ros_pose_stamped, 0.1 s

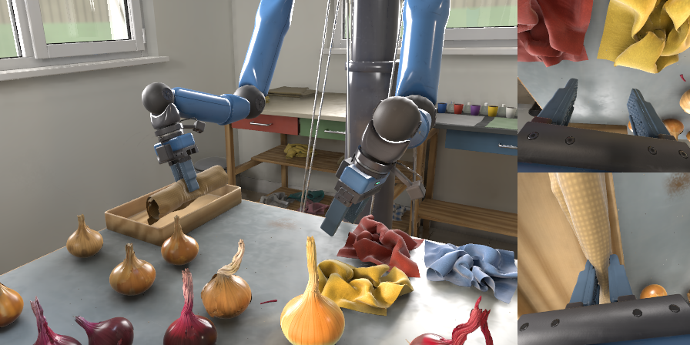R 549 -176 85, -2 33 -94, -4 94 33, 18. L 550 232 95, 4 -42 -91, 100 -4 6, 70. Base. Camera 1262 589 452, -75 -58 -31, -60 80 -3
right_pose: {position: {x: 0.5489, y: -0.1761, z: 0.0854}, orientation: {x: 0.021, y: -0.985, z: -0.170, w: 0.007}}
right_gripper: {position: 0.0179}
left_pose: {position: {x: 0.5502, y: 0.2316, z: 0.0949}, orientation: {x: 0.708, y: 0.672, z: -0.134, w: 0.169}}
left_gripper: {position: 0.0699}
base: {forward: 0.0000, left: 0.0000, turn_left: 0.000}

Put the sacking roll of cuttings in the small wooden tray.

right_pose: {position: {x: 0.5492, y: -0.1786, z: 0.0789}, orientation: {x: 0.022, y: -0.981, z: -0.191, w: 0.004}}
right_gripper: {position: 0.0125}
left_pose: {position: {x: 0.5501, y: 0.2316, z: 0.0949}, orientation: {x: 0.708, y: 0.672, z: -0.134, w: 0.169}}
